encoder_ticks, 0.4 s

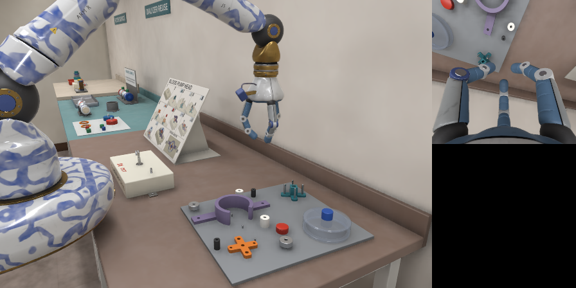R joints -9 42 -18 78 14 63 -89, 605 -25 170, -1 0 -100, 21 98 0, 32, tips 0 -26 146, 20 11 146, -20 11 146. Torso joints 574. Base. Camera 135 -679 411, 43 85 -31, 89 -46 -2
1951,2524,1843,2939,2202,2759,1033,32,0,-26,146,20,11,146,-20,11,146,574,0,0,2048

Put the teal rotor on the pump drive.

1995,2642,1829,2810,2240,2773,1015,33,0,-24,147,21,13,147,-22,13,147,574,0,0,2048
